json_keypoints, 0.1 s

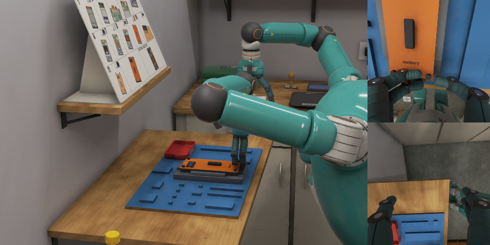R 377 -335 1030, 1 -1 -100, -100 0 -1, 126, tips 0 -75 146, 12 74 147, -12 74 147. L 352 22 938, 1 5 -100, 1 -100 -5, 19, tips 0 18 129, 12 -20 130, -12 -16 130. Base. Camera 89 1681 1602, 24 -92 -30, -97 -25 -2
{"right": {"points": [376.7, -334.1, 1150.0, 450.5, -334.8, 1030.4, 304.4, -335.5, 1029.6], "thumb": [0.0, -74.9, 145.6], "index": [11.5, 73.7, 146.7], "middle": [-11.5, 73.7, 146.7]}, "left": {"points": [351.0, 15.7, 1058.2, 352.0, 2.7, 937.3, 351.7, 41.6, 939.4], "thumb": [0.0, 18.1, 129.0], "index": [11.5, -20.0, 129.9], "middle": [-11.5, -16.0, 130.3]}, "base": [0.0, 0.0, 0.000]}

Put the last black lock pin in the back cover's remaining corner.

{"right": {"points": [376.9, -334.0, 1150.2, 450.6, -334.8, 1030.6, 304.5, -335.4, 1029.7], "index": [11.5, 73.6, 146.8], "middle": [-11.5, 73.6, 146.8]}, "left": {"points": [351.1, 15.7, 1059.2, 352.0, 1.6, 938.2, 351.7, 42.7, 940.5], "thumb": [0.0, 18.6, 129.2], "index": [11.5, -22.0, 130.6], "middle": [-11.5, -16.3, 130.3]}}
